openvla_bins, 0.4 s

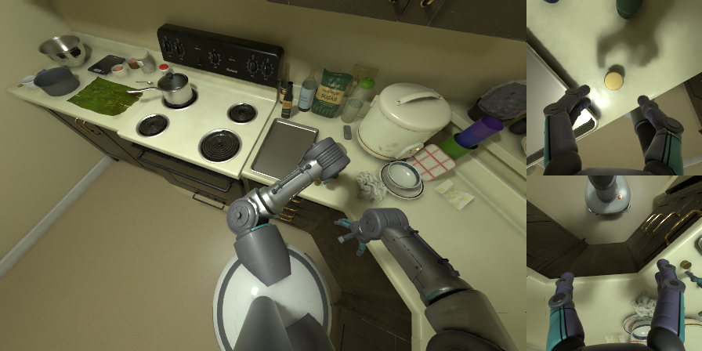R 252 180 517, 0 48 88, -40 -80 44, 83, tips 0 -50 96, 8 49 97, -8 49 97. L 257 9 790, 9 43 90, 49 77 -41, 50, tips 0 31 96, 8 -30 97, -8 -30 97. Camera 765, 0 -48 -88

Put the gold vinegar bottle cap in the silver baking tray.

128 128 128 128 128 128 255 128 128 128 128 128 128 128 128 128 131 141 155 128 128 128 130 128 125 128 128 131 128 128 131 128
